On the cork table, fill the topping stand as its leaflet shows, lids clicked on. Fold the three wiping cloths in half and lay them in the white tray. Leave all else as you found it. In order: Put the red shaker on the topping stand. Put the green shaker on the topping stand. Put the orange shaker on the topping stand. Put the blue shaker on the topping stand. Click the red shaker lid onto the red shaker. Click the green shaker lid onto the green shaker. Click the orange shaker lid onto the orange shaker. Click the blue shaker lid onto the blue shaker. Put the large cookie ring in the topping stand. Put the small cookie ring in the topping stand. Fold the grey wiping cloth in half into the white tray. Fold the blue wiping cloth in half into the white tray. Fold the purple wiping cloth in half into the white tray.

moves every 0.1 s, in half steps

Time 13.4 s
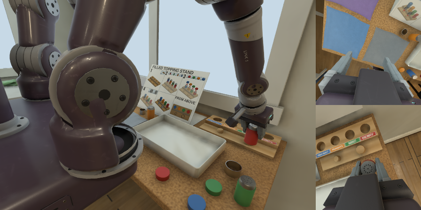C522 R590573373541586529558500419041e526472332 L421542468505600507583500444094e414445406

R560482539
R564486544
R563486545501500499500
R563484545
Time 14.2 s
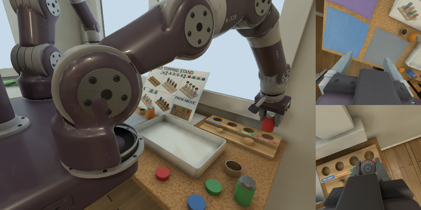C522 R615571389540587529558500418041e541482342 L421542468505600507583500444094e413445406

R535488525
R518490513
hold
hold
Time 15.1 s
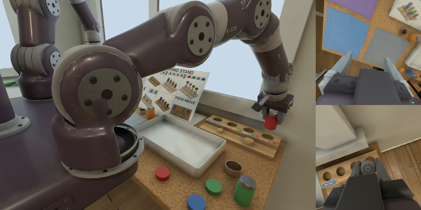C522 R618571392541587529558500419041e543487343 L421542468505600507583500444094e413445406

R504522504
R506526503
R507528504
R507528504
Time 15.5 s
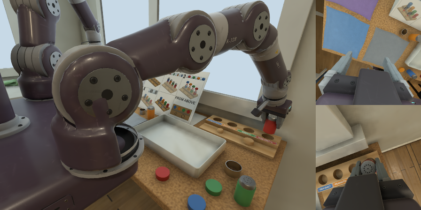C522 R620577393540587529558500419041e544492345 L421542468505600507583500444094e413445406

R503524503
R501514501
R500506500
hold
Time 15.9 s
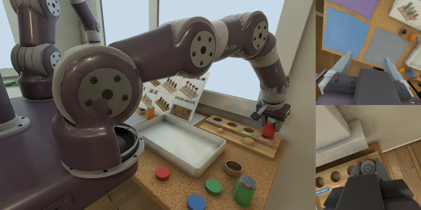C522 R621580394541586529558500419041e545496345 L421542468505600507583500444094e413445406

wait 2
R500500497
R500504497
R500508497499500499500
R500510497
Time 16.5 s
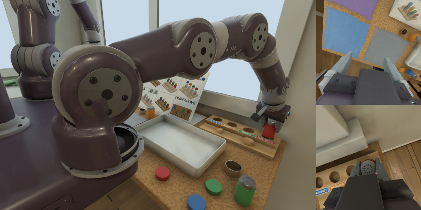C522 R621581394541587529558500419041e545497345 L421542468505600507583500444094e413445406

R500510497
R500510497
R499506499
R499504499
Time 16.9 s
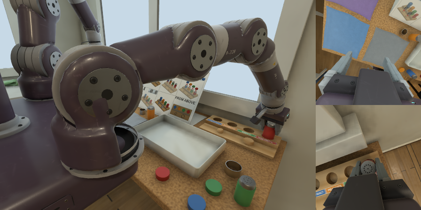C522 R621584394541586529558500419041e546499346 L421542468505600507583500444094e413445406

R499502499
hold
hold
hold
R496502499
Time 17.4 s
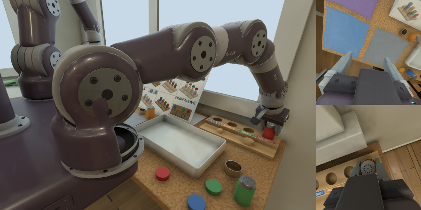C522 R621584394541586529558499419041e546500346 L421542468505600507583500444094e413445406

R496508499
R497510497501500501500
R497510497500500503500
hold
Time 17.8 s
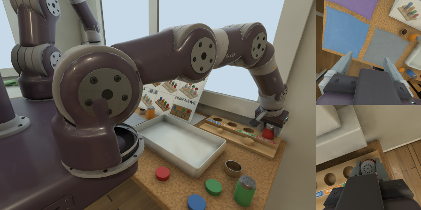C522 R621586394541587529558500419041e546502346 L421542468505600507583500444094e413445406

hold
R497500497500500500517
hold
hold
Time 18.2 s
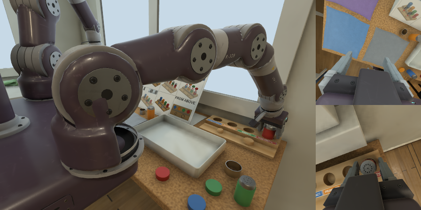C522 R621587394541587529558500419058e546502346 L421542468505600507583500444094e413445406

hold
R499498499
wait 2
R487480490500500500504
R475460480
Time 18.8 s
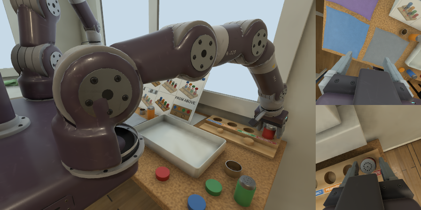C522 R620584393541587529558500419062e546500345 L422542468505600507583500444094e413445406

R460440470
R448434461
R440444447499498501500
R435462435
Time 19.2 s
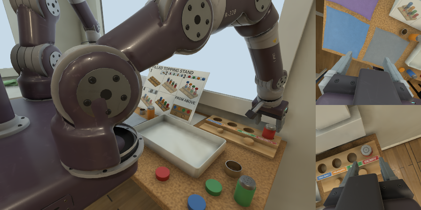C522 R609573384541586529559500419062e540480341 L421542468505600507583500444094e413445406

R432482427500498503500
R432492424499496501500e474448461
R431500420e464464454 Le500498500
R429502415499498501500e450482448 Le501496501
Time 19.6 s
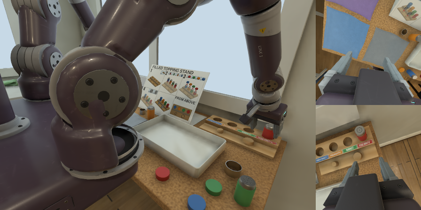C522 R595571369540586530560500420062e533469333 L422542468505600507583500444094e414445406

R428504417499498501500e439494442 Le500496503
R427502418499496501500e435496444 Le500496503
R426504421e434496446 Le500496503
R429504421500498503500
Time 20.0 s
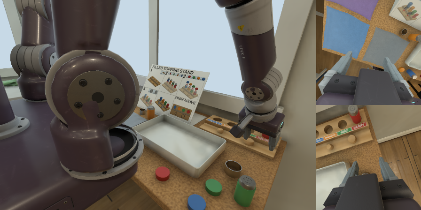C522 R581572353540586531562500421062e519468321 L421542468505600507583500444094e414444407

R431504422500498503500
R431502422499496501500
R429502424499496501500e447486459
R431502422
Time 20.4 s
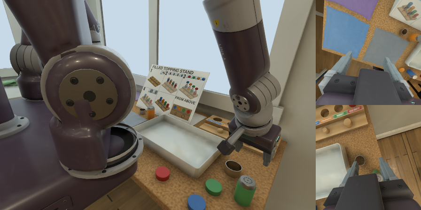C522 R567572338539586532564500423062e505467311 L421542468505600507583500444094e414444407

R432502424500498503500
R435502427 L500498497
R449502441499498501500
R461502457
